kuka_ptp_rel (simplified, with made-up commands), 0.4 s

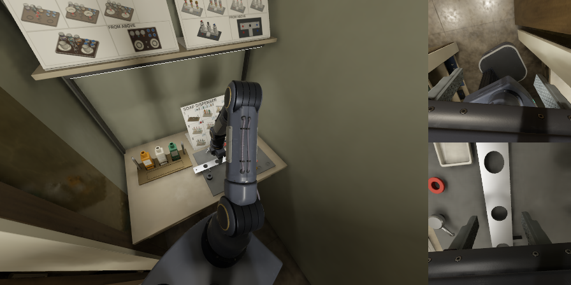R joints 27 33 -13 107 -18 30 88, 368 -433 59, -1 0 -100, -94 34 1, 66. L joints 6 -33 -12 112 -26 94 35, 169 385 390, 0 0 -100, 82 -57 0, 110. Torso joints 587. Base. Head -45 48. Camera 26 -56 779, 47 -47 -75, -71 -70 0

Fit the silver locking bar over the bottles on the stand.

R: PTP_REL {A1 1.29, A2 2.92, A3 0.63, A4 -0.38, A5 -1.49, A6 -2.79, A7 1.35}
